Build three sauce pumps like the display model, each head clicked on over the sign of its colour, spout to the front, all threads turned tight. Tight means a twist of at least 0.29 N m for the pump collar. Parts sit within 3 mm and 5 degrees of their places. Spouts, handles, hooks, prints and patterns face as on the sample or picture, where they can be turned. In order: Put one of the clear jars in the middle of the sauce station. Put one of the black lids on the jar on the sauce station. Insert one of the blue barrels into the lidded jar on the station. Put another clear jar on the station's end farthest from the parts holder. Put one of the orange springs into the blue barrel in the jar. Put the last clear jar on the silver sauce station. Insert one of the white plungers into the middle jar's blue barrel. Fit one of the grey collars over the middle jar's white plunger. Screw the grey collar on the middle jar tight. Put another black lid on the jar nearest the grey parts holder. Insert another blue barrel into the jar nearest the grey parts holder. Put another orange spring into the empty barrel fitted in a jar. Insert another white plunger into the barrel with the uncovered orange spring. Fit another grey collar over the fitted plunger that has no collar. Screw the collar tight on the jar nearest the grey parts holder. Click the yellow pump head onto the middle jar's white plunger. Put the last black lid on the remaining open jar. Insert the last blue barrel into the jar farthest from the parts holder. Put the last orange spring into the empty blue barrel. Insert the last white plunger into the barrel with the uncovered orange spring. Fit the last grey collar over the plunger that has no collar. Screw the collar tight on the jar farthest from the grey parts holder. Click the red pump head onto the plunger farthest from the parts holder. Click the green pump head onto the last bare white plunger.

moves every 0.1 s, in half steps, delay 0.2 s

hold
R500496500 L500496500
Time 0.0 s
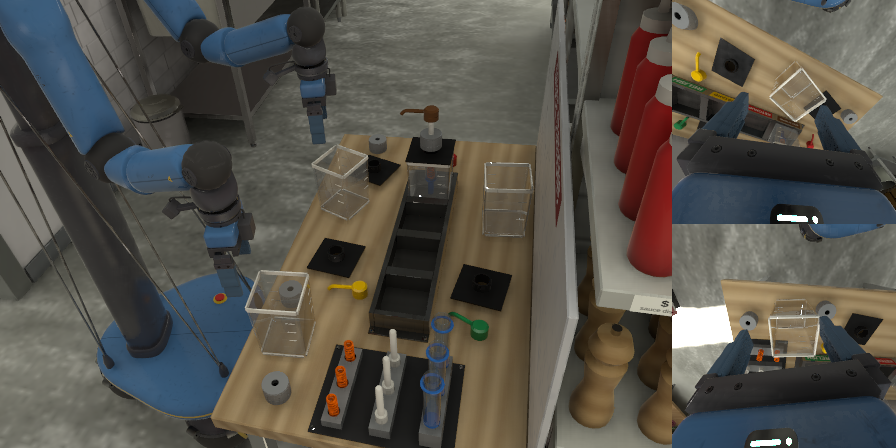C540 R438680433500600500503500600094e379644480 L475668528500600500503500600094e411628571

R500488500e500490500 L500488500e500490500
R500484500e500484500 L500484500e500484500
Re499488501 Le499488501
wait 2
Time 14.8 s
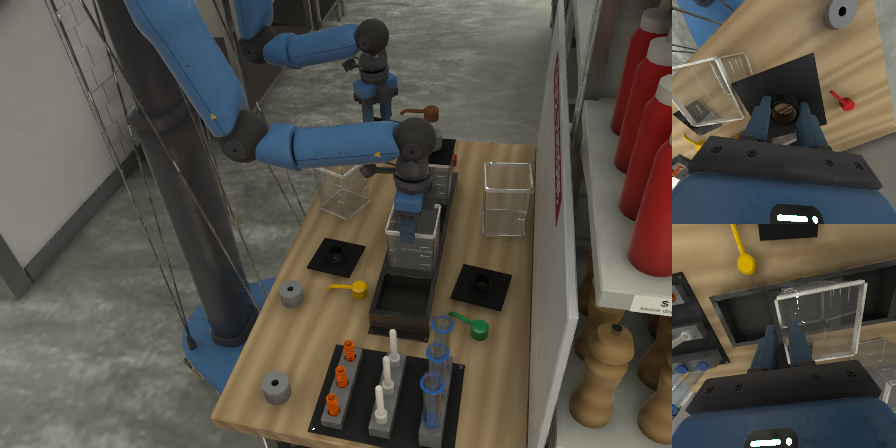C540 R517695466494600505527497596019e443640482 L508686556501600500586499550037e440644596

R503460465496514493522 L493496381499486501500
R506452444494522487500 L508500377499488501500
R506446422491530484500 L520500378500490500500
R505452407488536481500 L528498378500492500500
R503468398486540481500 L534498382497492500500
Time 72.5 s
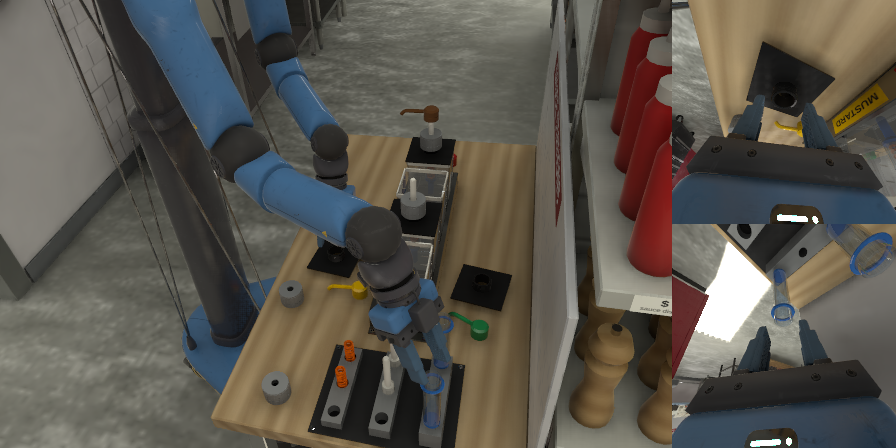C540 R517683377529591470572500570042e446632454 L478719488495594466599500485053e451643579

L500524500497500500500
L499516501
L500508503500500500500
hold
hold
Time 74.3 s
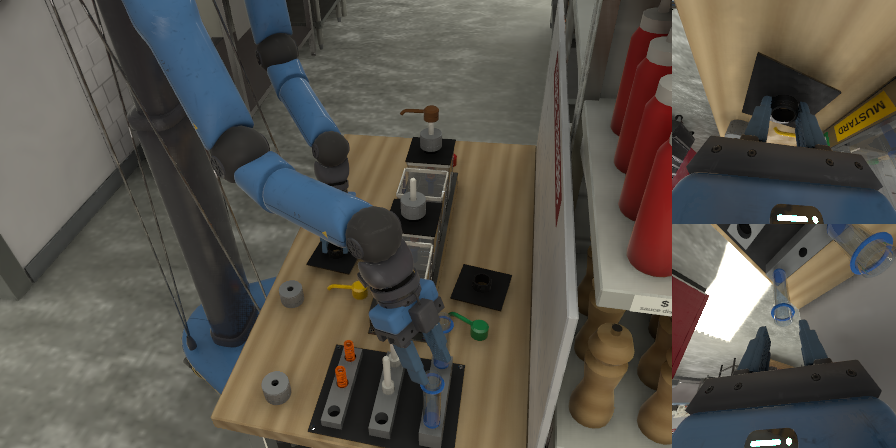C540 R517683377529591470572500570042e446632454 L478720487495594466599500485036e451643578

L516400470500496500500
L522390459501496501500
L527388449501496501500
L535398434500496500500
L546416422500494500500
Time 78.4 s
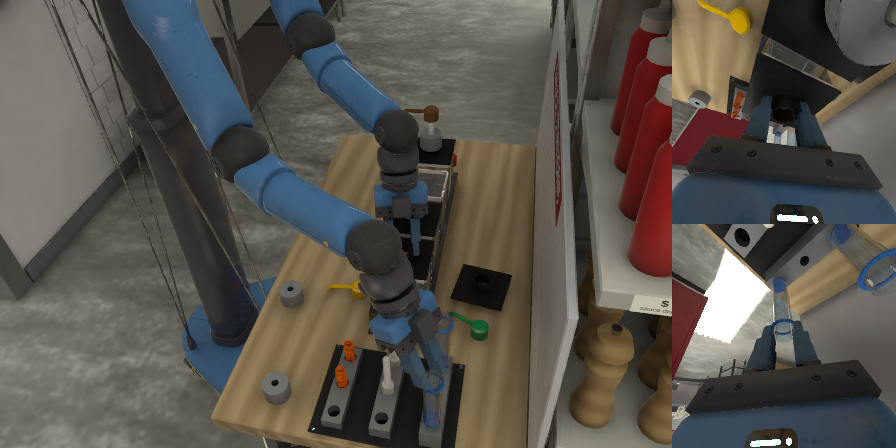C540 R516688377529591470572500570027e446632455 L513691448499594466600500498036e476619537

R500450500
R500460503 L499498501
R496462514500496500500 L499488501
R491460526500492500500 L500476500
R487446546500488500500 L501464501
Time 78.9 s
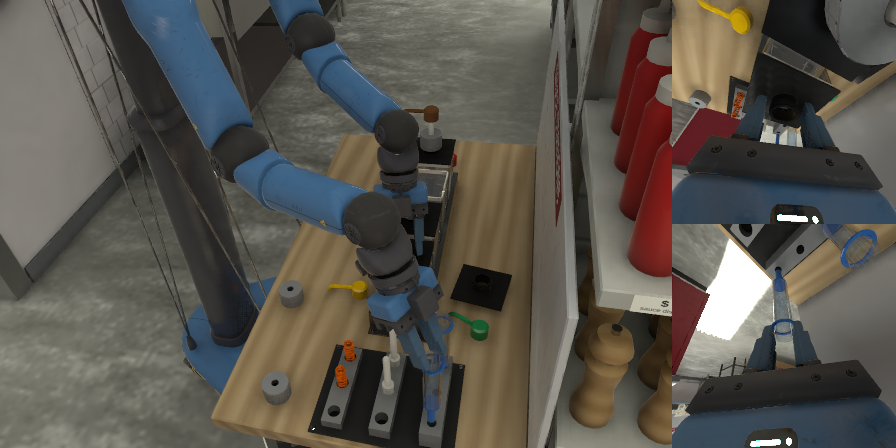C540 R516676378529591470572500570027e446632455 L513691448499594466600500498049e476619537

R487432563500484500500 L504460504500498500497
R486426577500482500500 L518458514500492500500
R487426587500480500500 L534458526500484500500
R492432596500480500500 L553456544500476500500
R494442602501480501500 L568454558500472500500
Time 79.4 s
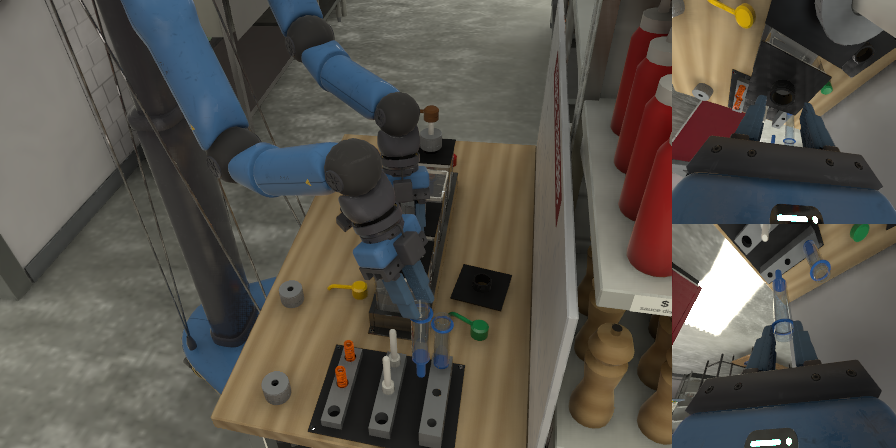C540 R513658394533590474561500579027e441637463 L516681450501594466600500503046e476621540

R497452607501482501500 L574460571500472500500
R501458612501482499500 L575468581500472500500
R502468613501480499500 L573480588500472500500
R504476612501480501500 L570486593500476500500
R504486604501478501500 L565494597500478500500
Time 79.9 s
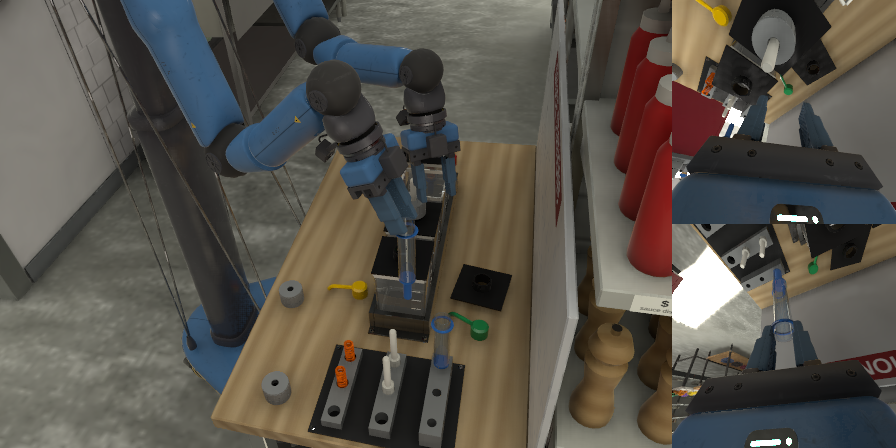C540 R511644423538590480546500589027e438640473 L535670469510594467596500529046e480627551

R503496591501478499500 L565502600500478500500
R503510567501482499500 L561508601499480499500
R503520543500488500500 L557514602499482499500
R502522523500492500500 L552518604500480497500
R501518507 L548522605501480499500
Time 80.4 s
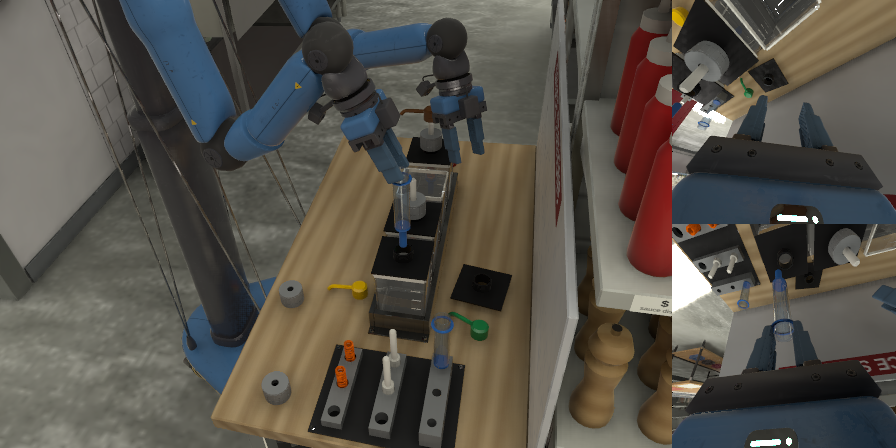C540 R512642445540591487530500595027e434642480 L551670494516594469589501546046e482631562

R499512501 L544528606500480500500
R499504499 L539534607499478499500
L532538605499476499500
L524544605500474500500
L515552601501470499500
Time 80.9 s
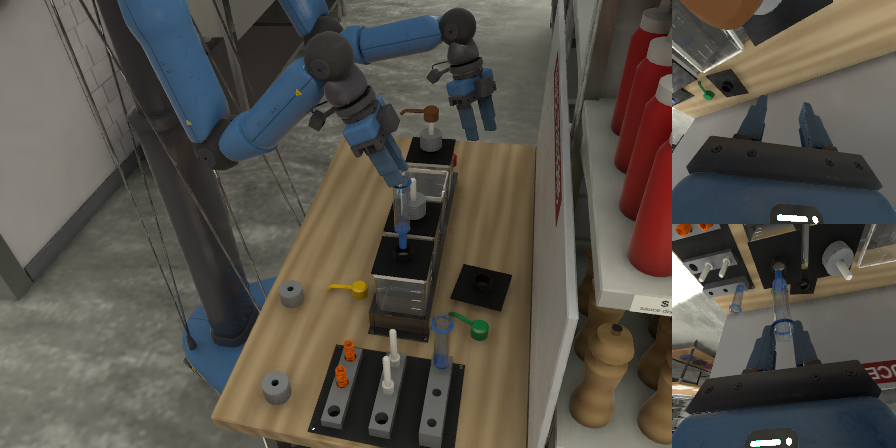C540 R512647448541591488527500596027e431642481 L565678526523593472576501565046e479636577

L506558597501468499500
L492564593500466500500
L481568587501464501500
L473572578503462500500
L469574570503462500500
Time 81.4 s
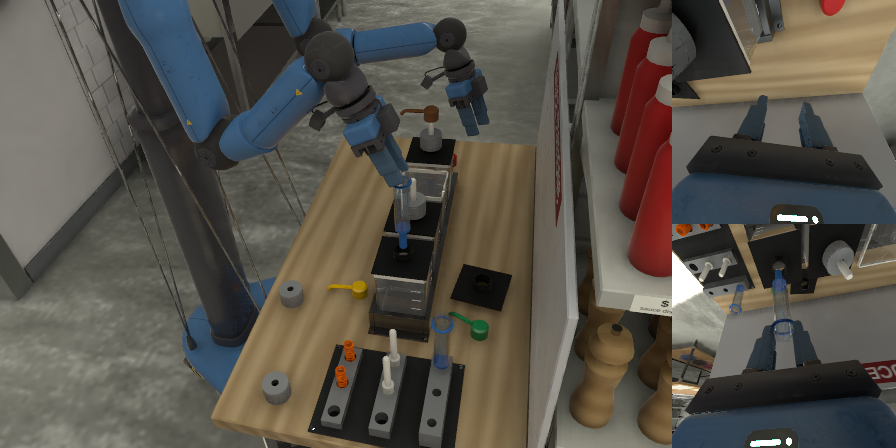C540 R512647448541591488527500596027e431642481 L567694554530593480554501584046e470640586

L466570558501466501500
L466562546501472501500
L473552532500478500500
L480540520500484500500
L490528509
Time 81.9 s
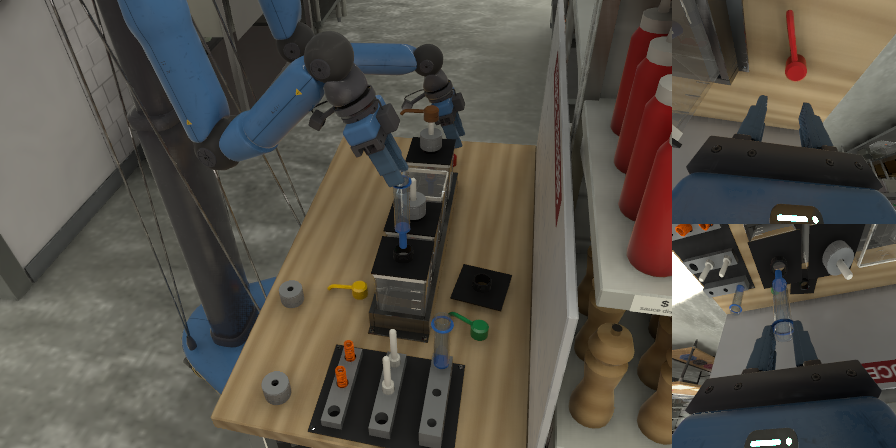C540 R512646448541591488527500596027e431642481 L558713570533594491525500597046e461643589

L496520504
L500510500
hold
L499500499
hold
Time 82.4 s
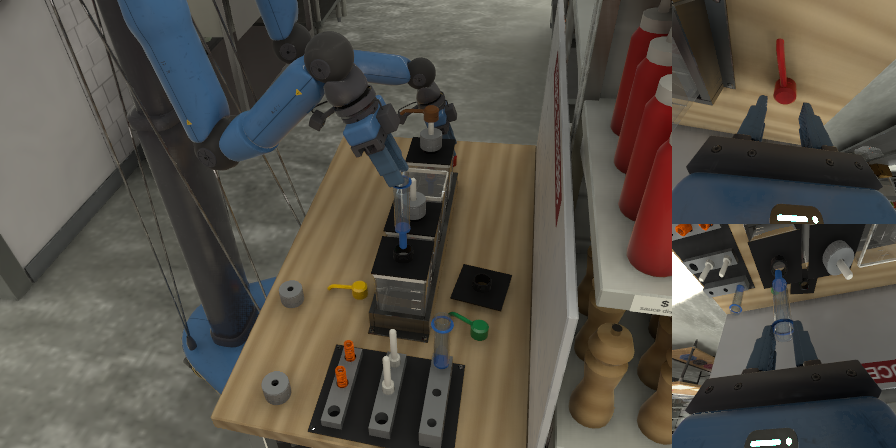C540 R512646448541591488527500596027e431642481 L556719572534594493520500598046e460643590

L500500500500498500500
hold
R500502503 L500498500
R500510506500502500500
R498524504
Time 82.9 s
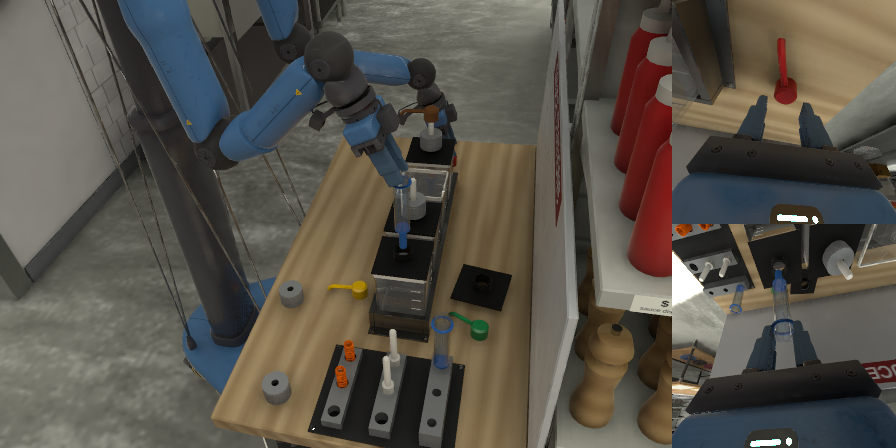C540 R512647448541591488527500596027e431643482 L556719572534594493519500598046e460643589

R499540501
R499546501
R497540500
R499534499
R500532500
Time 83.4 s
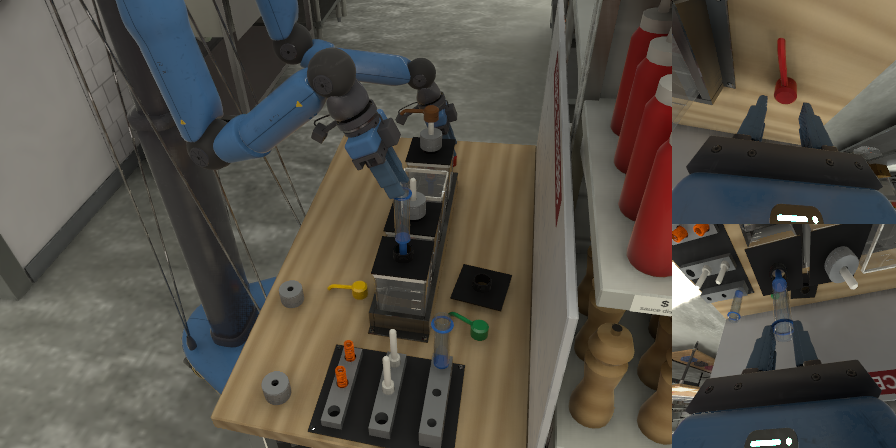C540 R512656449540591488528500596027e425643484 L556719572534594493519500598046e460643590

R499538501
R500546500
R500560500
R500574500
R499574501
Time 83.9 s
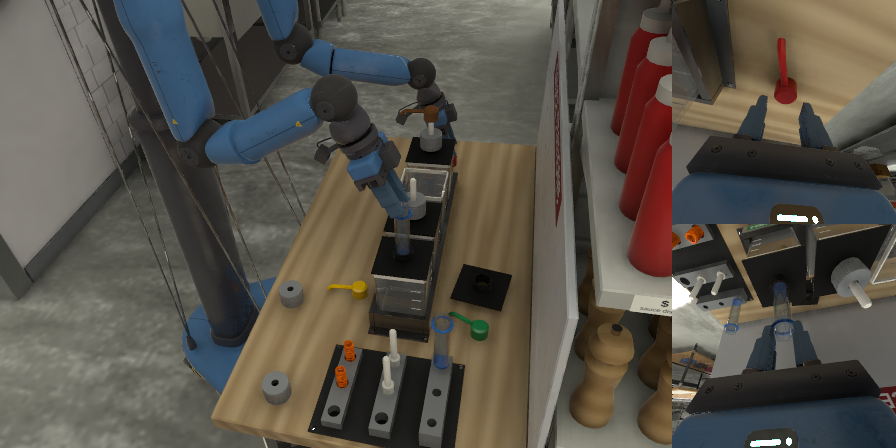C540 R512667449541591488528500596027e420644487 L556719572534594493519500598046e460643590

R497566500
R500548500
R499530501
R499516501
hold
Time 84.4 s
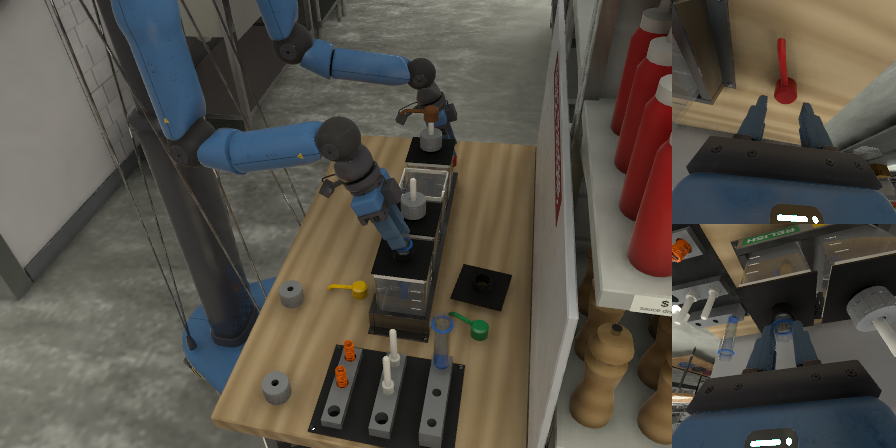C540 R512685449541591488528500596027e416644488 L556719572534594493519500598046e460643590

hold
R500502500501500501500
L500500500
hold
R500502500500500500512
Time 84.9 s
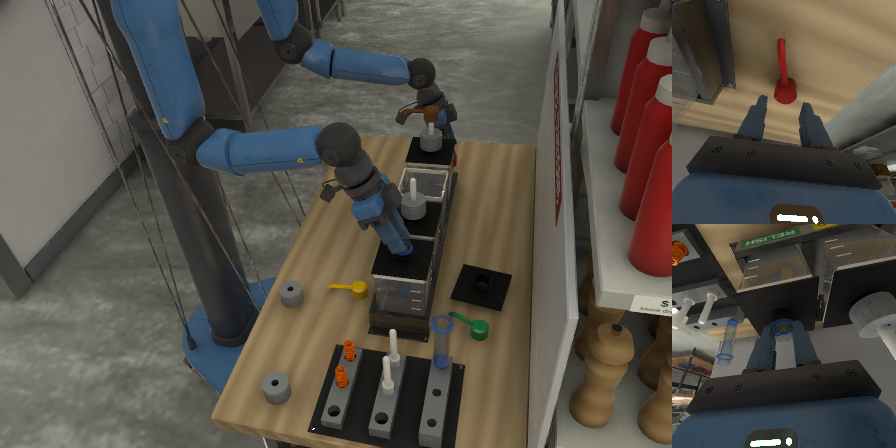C540 R512686449541591488528500596027e416644488 L556719572534594493519500598046e460643589

hold
R500500500
hold
hold
hold
hold
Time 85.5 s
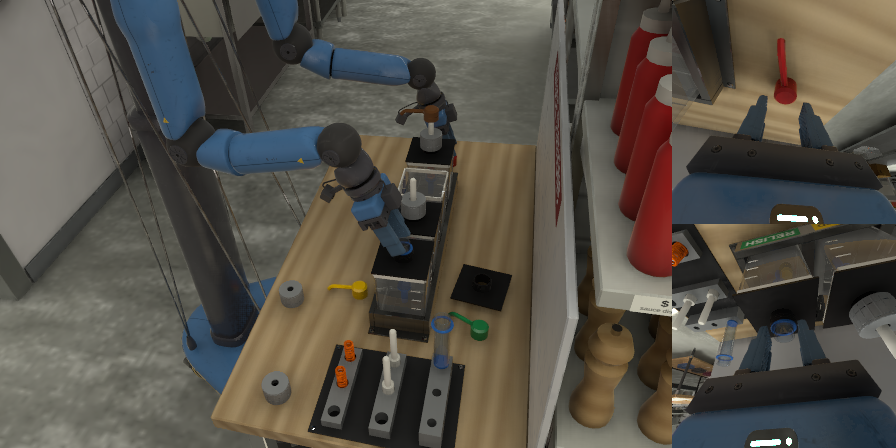C540 R512686449541591488528500596039e416644488 L556719572534594493519500598046e460643590

hold
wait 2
R500492500
R500480500
R497468497
R493458495501502501500
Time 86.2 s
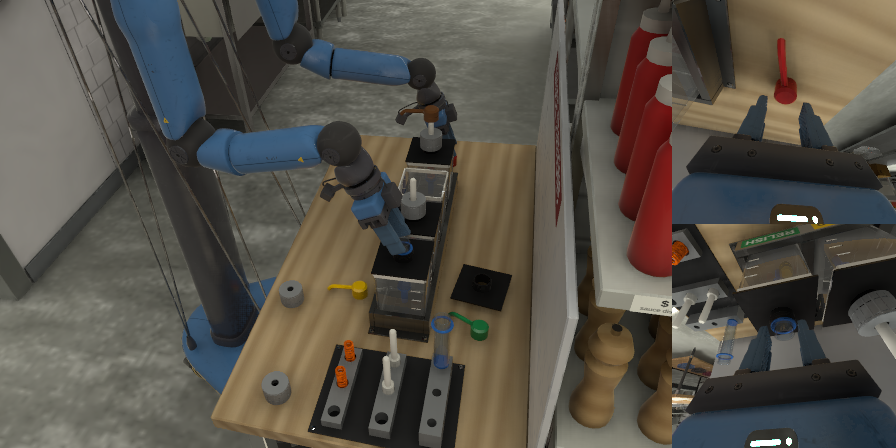C540 R512684449540591488528500596039e416644488 L556719572534594493519500598046e460643590

R480464483501510504495
R461480462502518509500
R448506439504524513500
R444536422505528514500
R443558415506528513500
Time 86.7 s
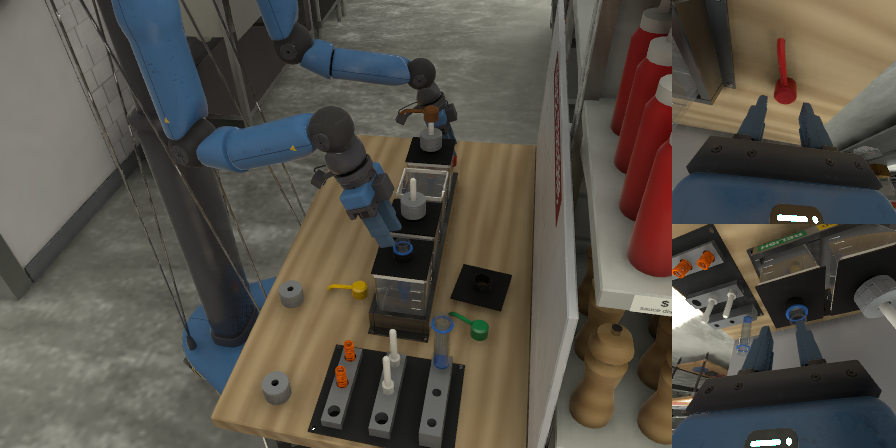C540 R504678441533593486539500592034e418644488 L556719572534594493519500598046e460643590

R447566413506526510500
R448570412506524510500
R447570413505524512500
R448564418505524509500
R450556426505520509500
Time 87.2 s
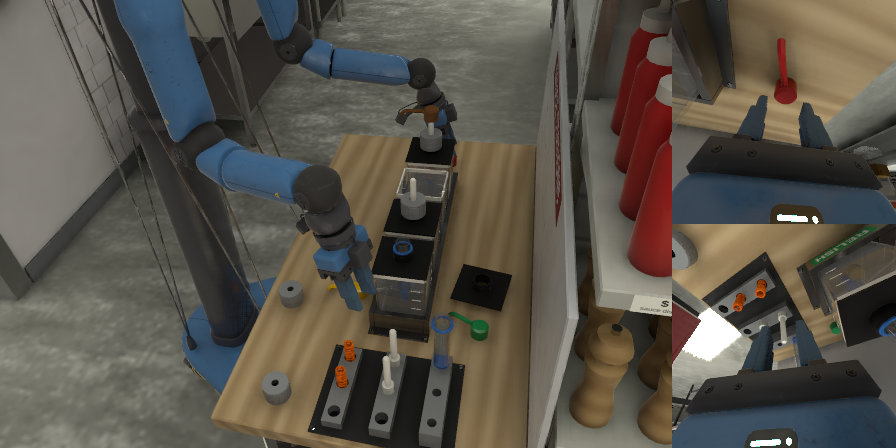C540 R489696417519597486561500579034e422644482 L556719572534594493519500598046e460643590

R458548441504516507500
R470540457503512506500
R483532475503508503500
R494524490
R499514499
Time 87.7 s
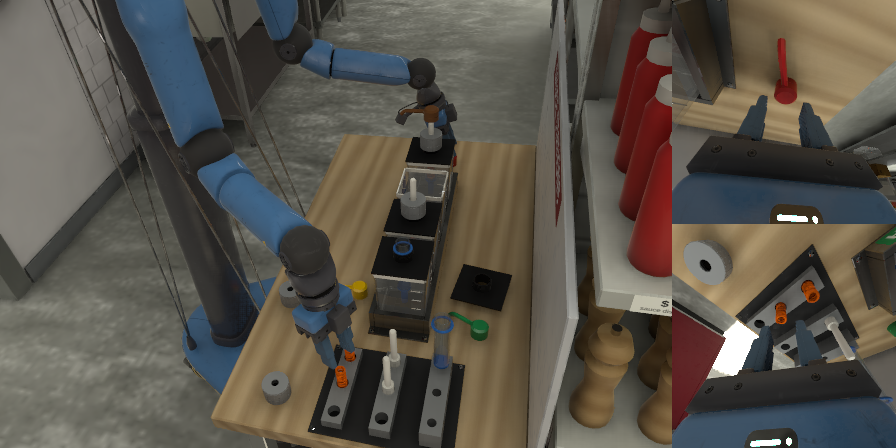C540 R480708403512599488571500570034e426643475 L556719572534594493519500598046e460643590

R500506500
hold
hold
hold
R500506503499502499500
R501512504
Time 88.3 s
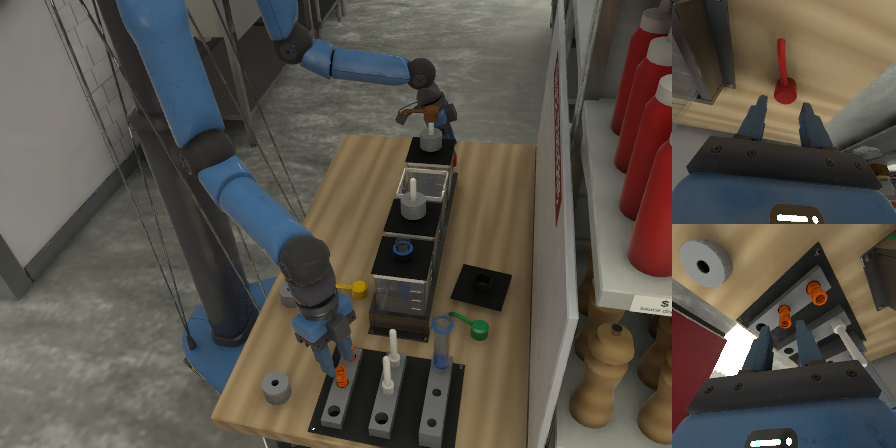C540 R479711402512599488572500570034e427642474 L556719572534594493519500598046e460643590

R501520504
R501526501
R500522500
R500512500
hold
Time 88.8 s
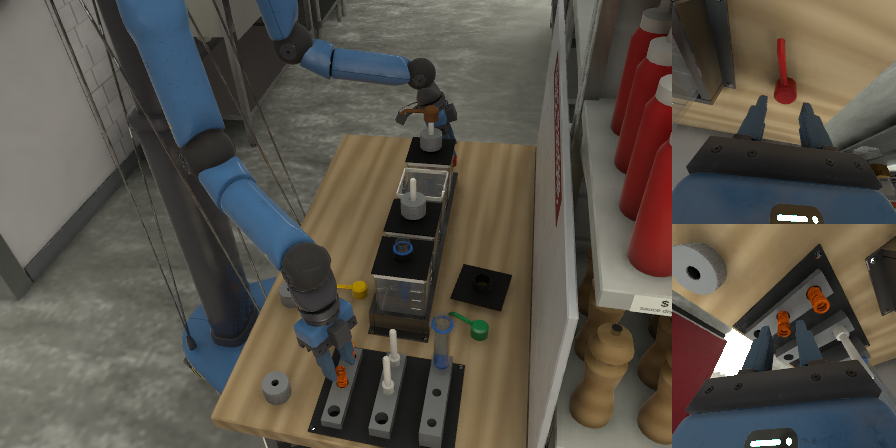C540 R480716403512598487572500569034e427642474 L556719572534594493519500598046e460643590

hold
R500500500499500501473
hold
hold
R500500500
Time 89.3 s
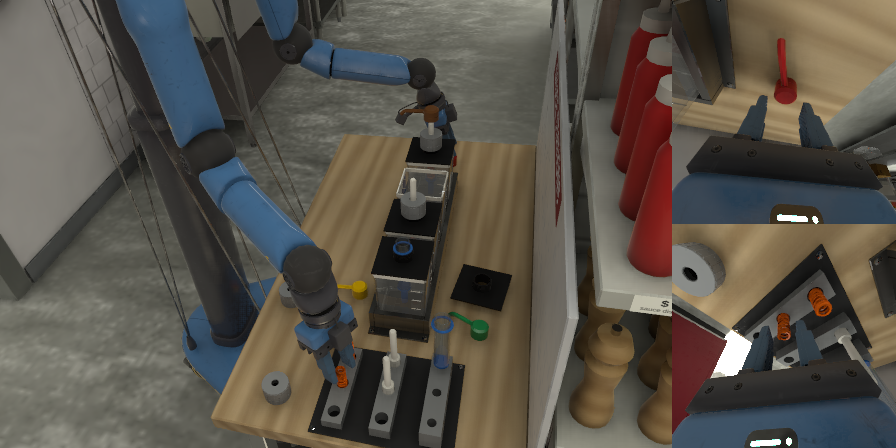C540 R480717403512598487572501569034e427642474 L556719572534594493519500598046e460643590

hold
hold
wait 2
R500488500
R500474500
R500464500
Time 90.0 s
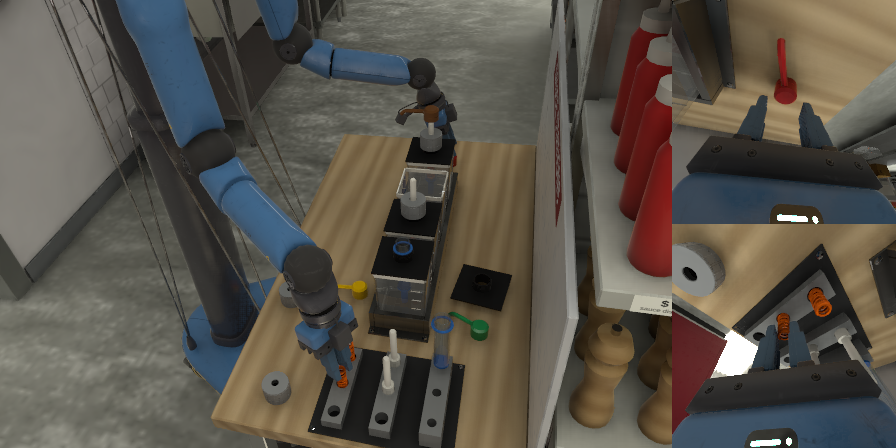C540 R480716403512598487572501569018e427642474 L556719572534594493519500598046e460643590

R501458501
R507452507500498500500
R515446516500494500500
R525428528501492499500
R536412540503490500500
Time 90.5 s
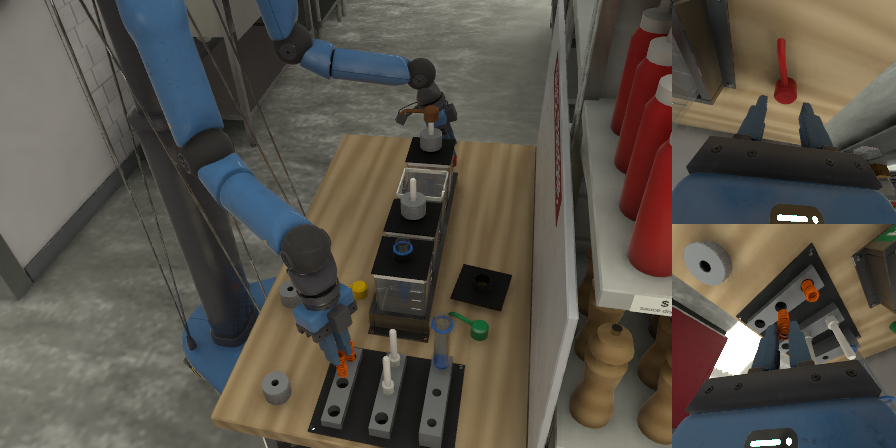C540 R481704405512598487571501571018e426643476 L556719572534594493519500598046e460643590

R544408552501488501500
R549410564500488500500
R552416574501488499500
R555424580503488500500
R559430584501488501500
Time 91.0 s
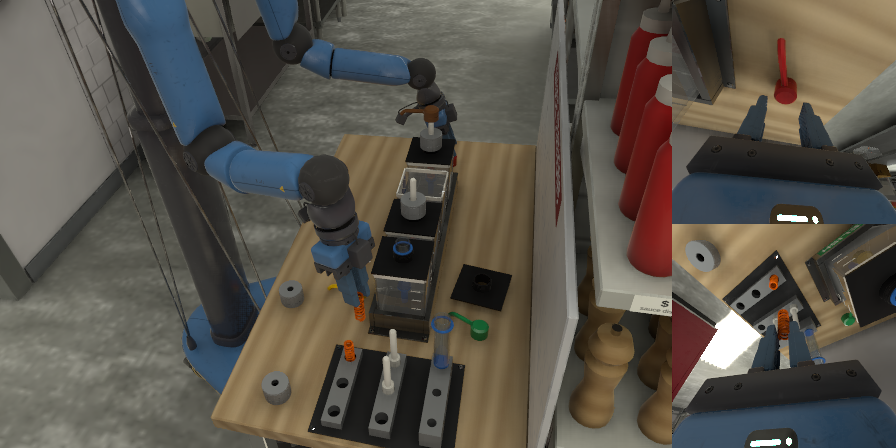C540 R493679420514598488563501578018e428643478 L556719572534594493519500598046e460643590

R560440588500488500500
R557454585501488499500
R551470578501490499500
R539492562503492500500
R526510544503492500500
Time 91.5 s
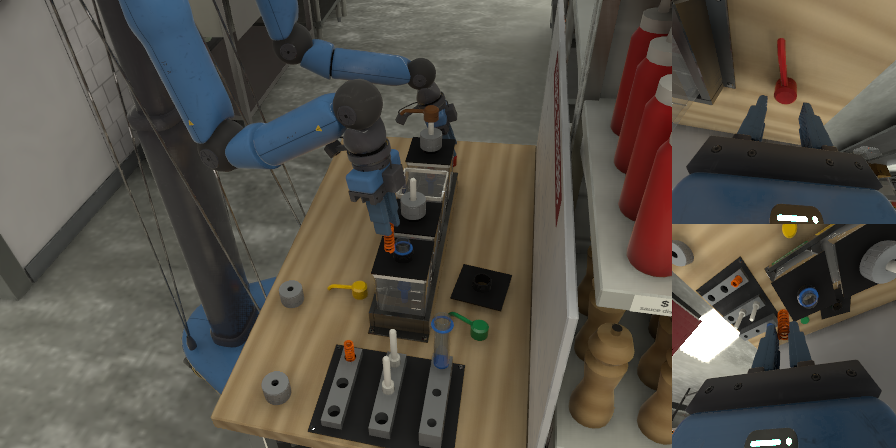C540 R507665441514598490555501583018e434642479 L556719572534594493519500598046e460643590

R513520523
R504520507
R500512500
hold
hold
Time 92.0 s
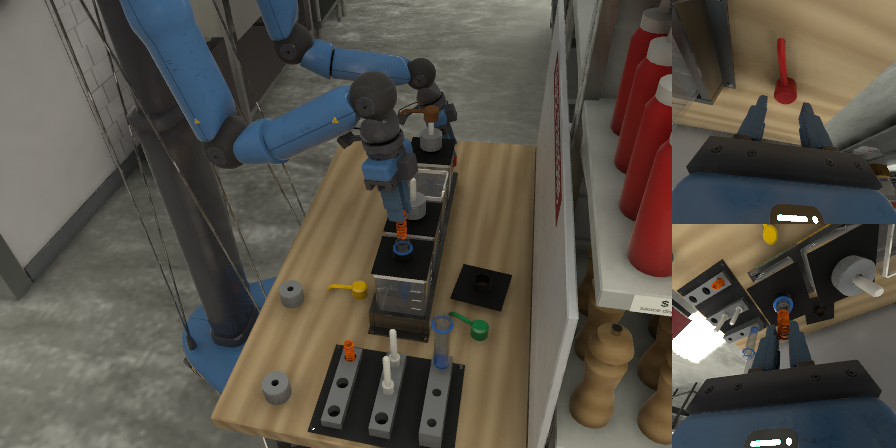C540 R512669449515599491551500586018e435642481 L556719572534594493519500598046e460643590

hold
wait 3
R501506501499500499500
R501516501
R500524503
R500530500
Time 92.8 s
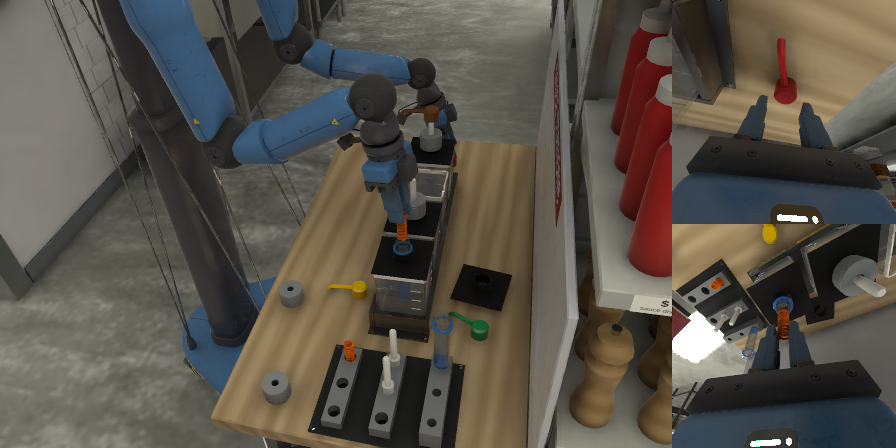C540 R512670449515598491551500586018e434642481 L556719572534594493519500598046e460643590

R500540500
R500546500
R500538500
R500522500
R500510500
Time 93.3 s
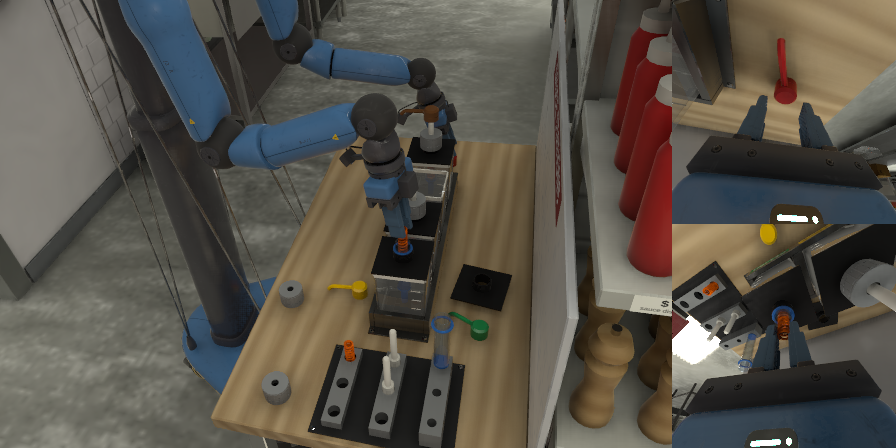C540 R512680449515598491551500586018e431643483 L556719572534594493519500598046e460643590

hold
hold
hold
R500498500500500500512
hold
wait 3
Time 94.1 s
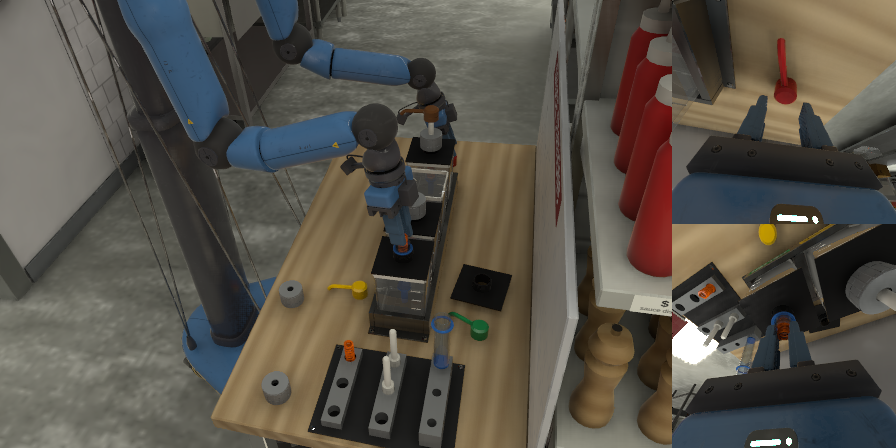C540 R512682449515598491551500586018e431643483 L556719572534594493519500598046e460643590

hold
hold
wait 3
R499492501
R497482500
R498476489499502499500
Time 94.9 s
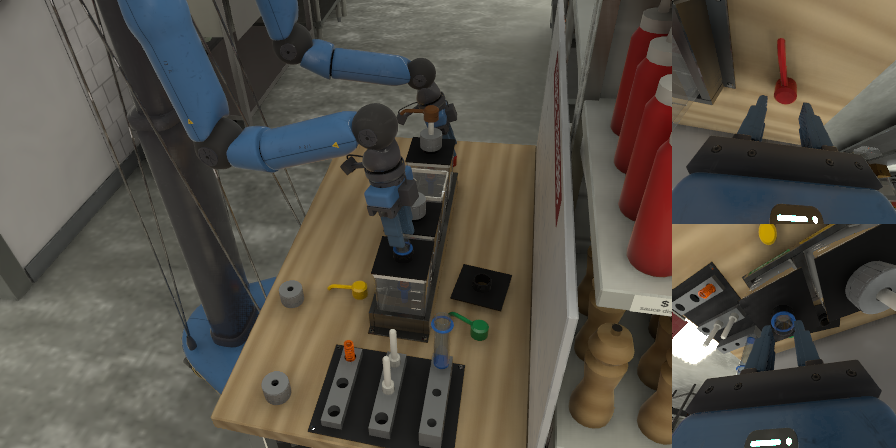C540 R512682449515598491551500586030e431643483 L556719572534594493519500598046e460643590

R495472470497508497500
R489482443496514496497
R485502417495520491500
R481526404492522488500
R479542401491520490500
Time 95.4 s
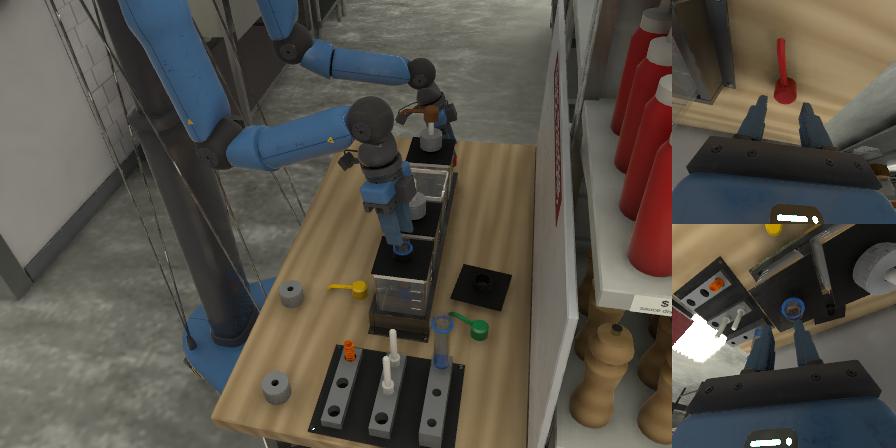C540 R511677442517598488556500583030e432642481 L556719572534594493519500598046e460643590

R478550407489516491500
R479552419491514492500
R482548438493510495500
R488540457496506496500
R493532474
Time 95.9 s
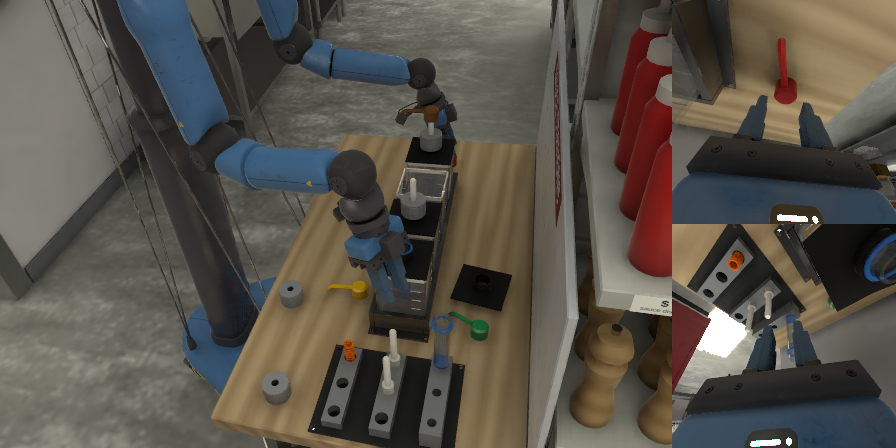C540 R506688417523595478570500572027e430642478 L556719572534594493519500598046e460643590

R496526490
R499516499
hold
hold
hold
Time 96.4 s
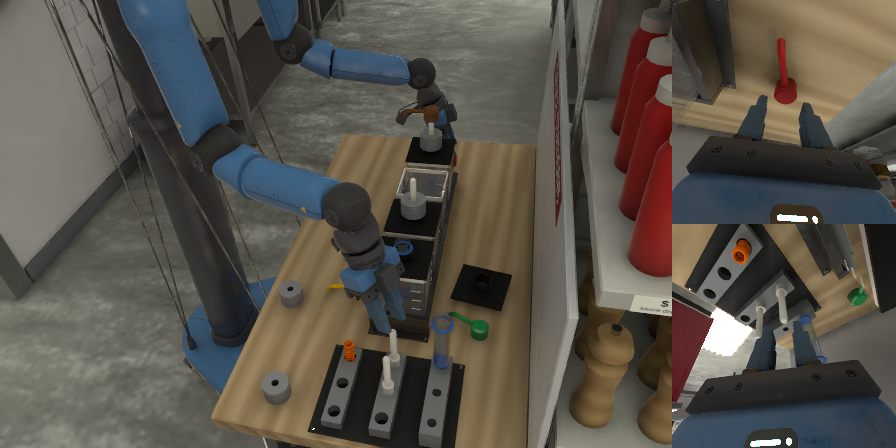C540 R504696410524594476572500570027e430642477 L556719572534594493519500598046e460643590

R500510503499502501500
R498522504
R498536504
R499544501
R500536500499500499500
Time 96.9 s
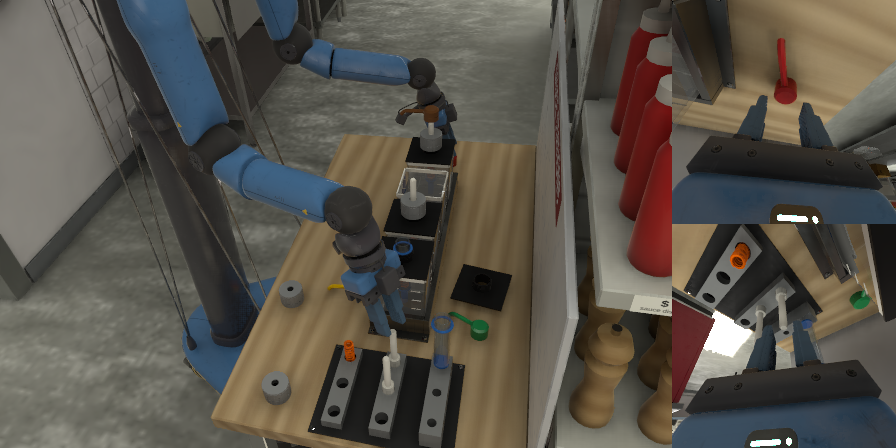C540 R504700411523594475572501569027e429642477 L556719572534594493519500598046e460643590

R500522500
R500510500
hold
hold
R499498501500500500473
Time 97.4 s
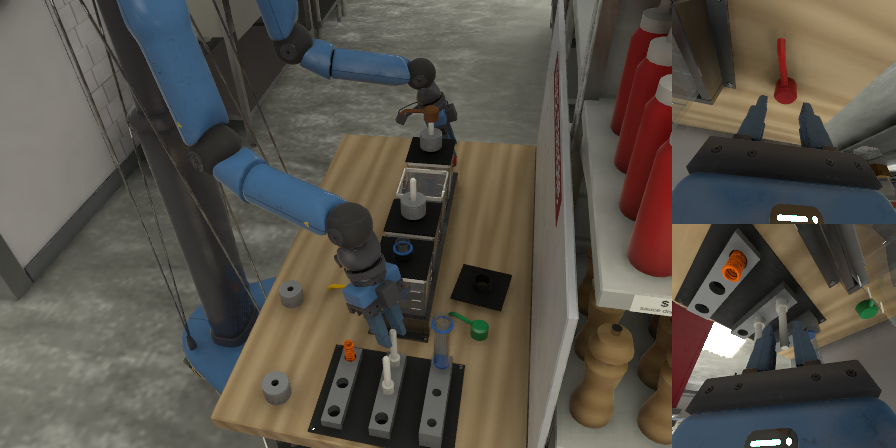C540 R504707411524594475572501569027e430642477 L556719572534594493519500598046e460643590

R499500501
R500502500
hold
hold
hold
hold
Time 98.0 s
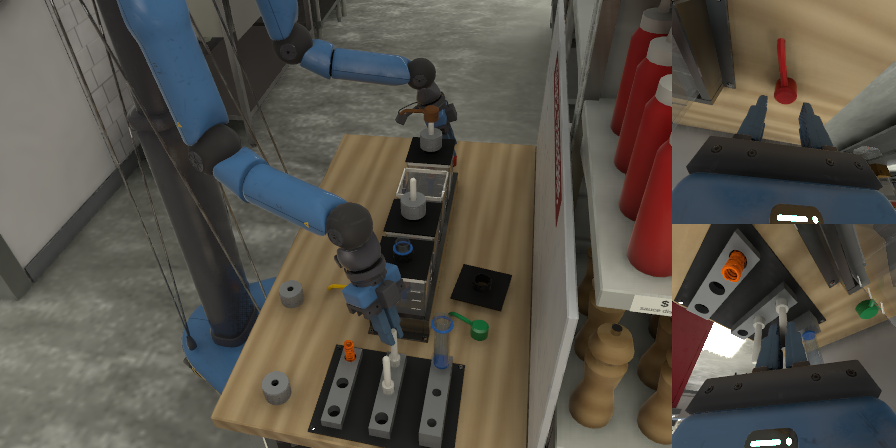C540 R504707411524594475572501569011e429642477 L556719572534594493519500598046e460643590

hold
R500486500
R500472500
R499462501
R499454501
R500446506
R504440513500496500500
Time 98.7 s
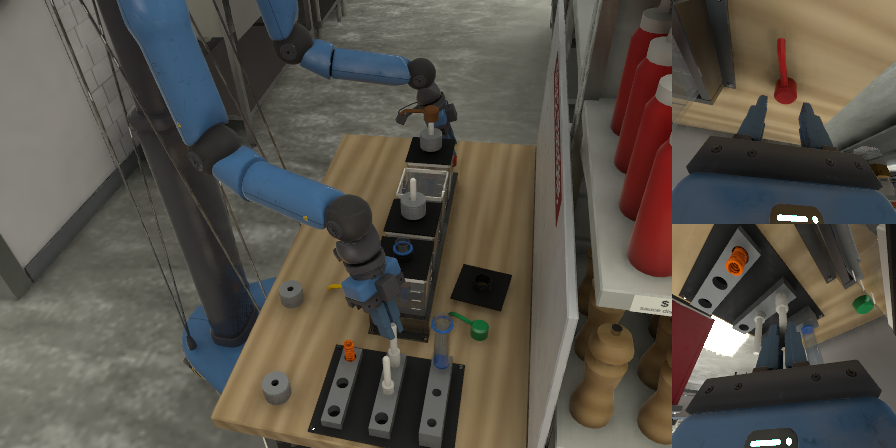C540 R504700411524594475572501569011e429642478 L556719572534594493519500598046e460643590

R507424526500494500500
R509406537501492501500
R511398552501488501500
R515398565501486499500
R517406576501484499500
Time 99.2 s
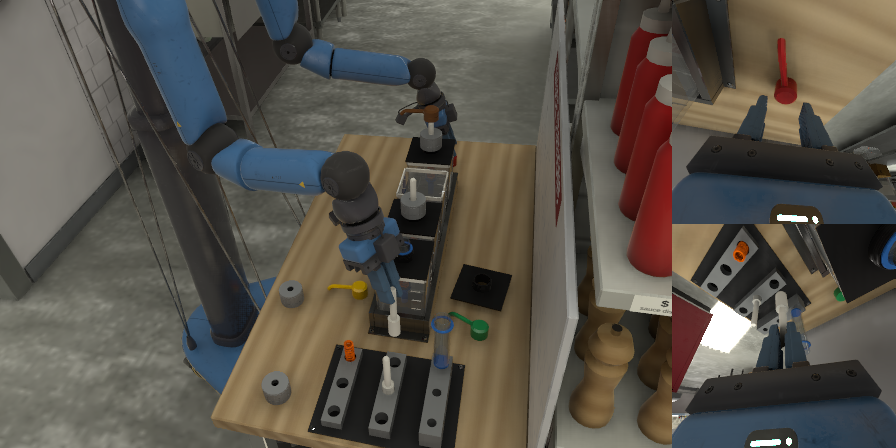C540 R505679418525594476569501573011e429643479 L556719572534594493519500598046e460643590

R518416583501484501500
R519432585501484501500
R521452583500484500500
R516482569500486500500
R513508550501488501500
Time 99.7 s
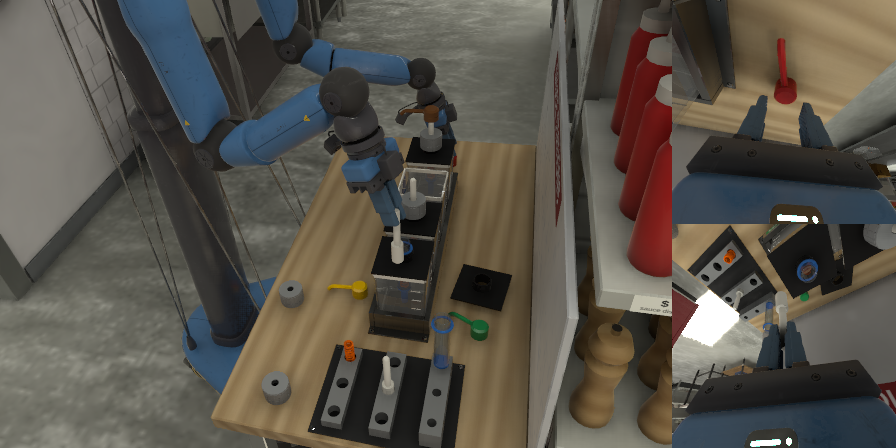C540 R509658437528594480558500581011e432642481 L556719572534594493519500598046e460643590

R507518526
R502518509501498499500
R500512500
hold
hold
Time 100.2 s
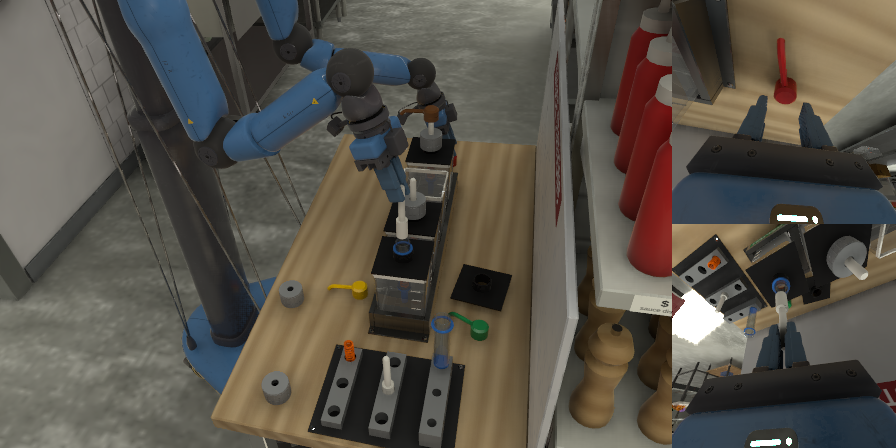C540 R512659449529594483551500586011e430643483 L556719572534594493519500598046e460643590

R499500501
hold
hold
hold
R501508501
R501518501
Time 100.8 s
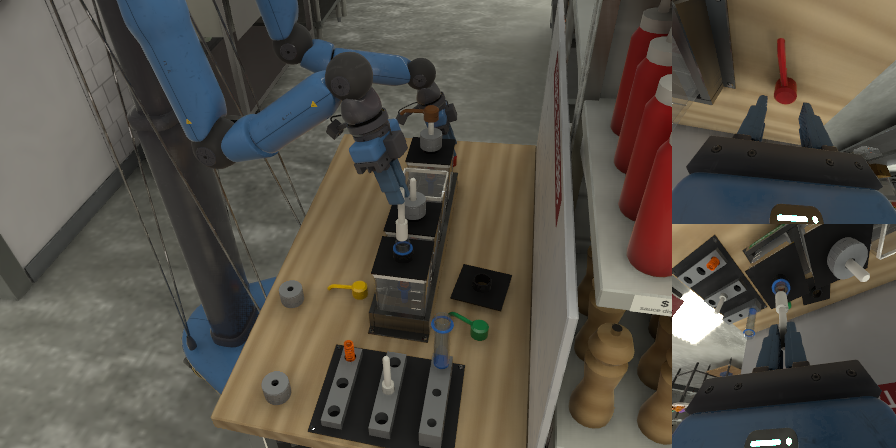C540 R512659449529594483551500586011e430643483 L556719572534594493519500598046e460643590

R500526503
R501530501
R500534500
R500540500
R500548500
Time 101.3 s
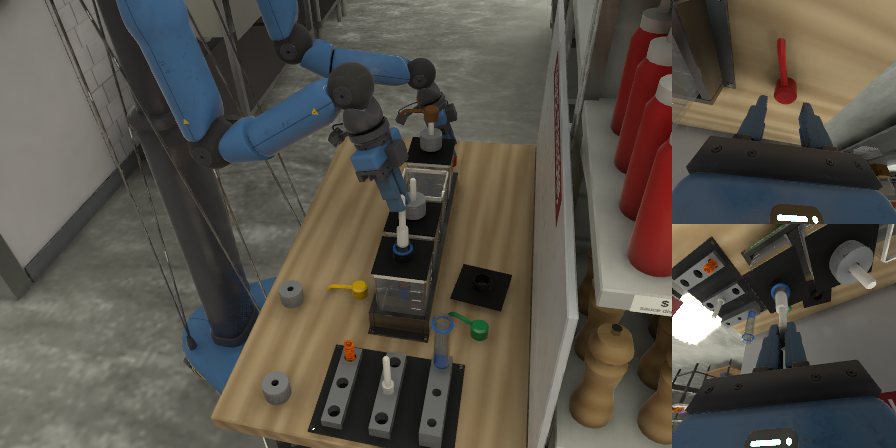C540 R512665449529594482551500586011e427643484 L556719572534594493519500598046e460643590

R501550499
R501542499
R500528500
R500514500
hold
